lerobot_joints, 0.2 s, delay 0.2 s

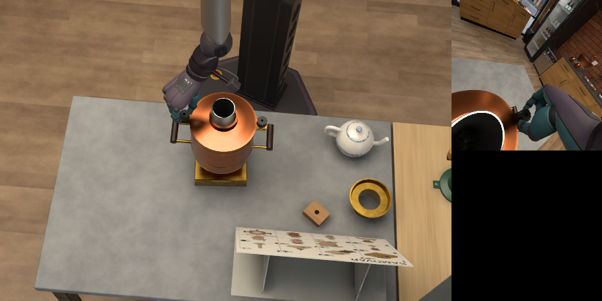R joints 3 51 10 115 50 -31 -27, 527 5 1065, 0 0 -100, 91 -42 0, 11, tips 15 28 124, 16 63 125, 7 45 63, -10 43 56, -22 42 51. Torso joints 975. Base. Camera 1236 417 2571, -40 -16 -90, -44 90 3
{"j1.pos": 2.6, "j2.pos": 51.4, "j3.pos": 10.0, "j4.pos": 114.9, "j5.pos": 49.8, "j6.pos": -30.9, "j7.pos": -26.9, "grip.pos": 11, "thumb_x.pos": 14.7, "thumb_y.pos": 28.0, "thumb_z.pos": 123.7, "index_x.pos": 16.2, "index_y.pos": 63.0, "index_z.pos": 125.4, "middle_x.pos": 6.5, "middle_y.pos": 45.0, "middle_z.pos": 62.9, "ring_x.pos": -9.8, "ring_y.pos": 43.0, "ring_z.pos": 56.2, "little_x.pos": -21.7, "little_y.pos": 41.6, "little_z.pos": 50.8, "t1.pos": 974.8, "forward.pos": 0.0, "left.pos": 0.0, "turn_left.pos": 0.0}

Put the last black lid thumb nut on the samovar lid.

{"j1.pos": -3.5, "j2.pos": 54.4, "j3.pos": 12.0, "j4.pos": 105.3, "j5.pos": 94.6, "j6.pos": -44.1, "j7.pos": -33.9, "grip.pos": 0, "thumb_x.pos": 18.2, "thumb_y.pos": 42.5, "thumb_z.pos": 119.8, "index_x.pos": 17.3, "index_y.pos": 48.5, "index_z.pos": 120.9, "middle_x.pos": 6.5, "middle_y.pos": 45.1, "middle_z.pos": 63.0, "ring_x.pos": -10.0, "ring_y.pos": 42.9, "ring_z.pos": 56.0, "little_x.pos": -21.4, "little_y.pos": 41.7, "little_z.pos": 50.8, "t1.pos": 974.9, "forward.pos": -0.2, "left.pos": 0.0, "turn_left.pos": 0.0}
